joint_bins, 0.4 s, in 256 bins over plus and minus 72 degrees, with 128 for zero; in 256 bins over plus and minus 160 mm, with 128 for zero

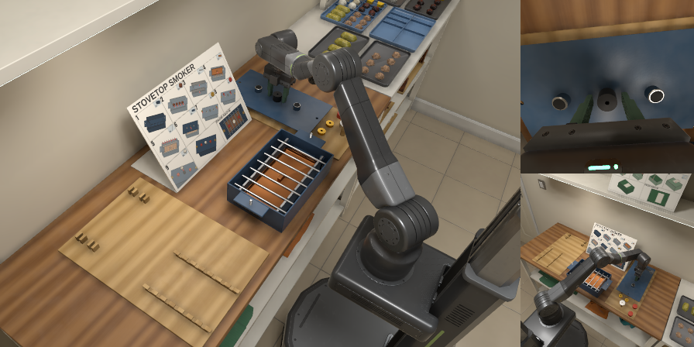R joints 28 65 37 0 77 63, 661 -387 46, 0 1 -100, -100 1 0, 52. Torso joints 396. Base. Camera 95 743 1036, 31 -58 -75, -84 -54 7

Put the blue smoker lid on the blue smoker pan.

128 129 128 128 128 128 28 128 128 128 128
